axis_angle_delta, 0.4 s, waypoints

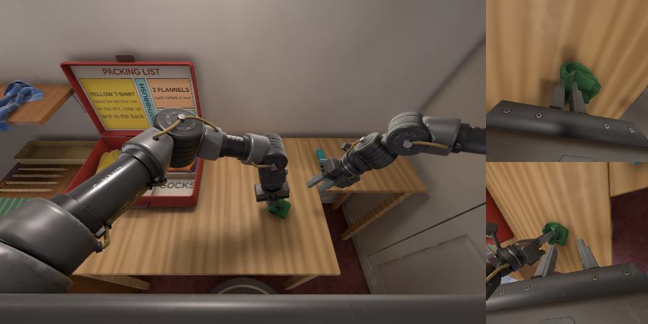R 461 -246 131, 2 47 -88, -3 -88 -47, 40. L 448 -107 25, 1 -12 -99, 8 -99 12, 10. Base. Head 0 52. Camera 125 0 691, 62 0 -79, 0 -100 0

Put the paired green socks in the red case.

right position: 0.0 0.0 0.0
left position: 1.7 9.6 12.3; rotation: -0.94 0.02 0.35 15.1; gripper: 0.5
base: 0.0 0.0 0.0
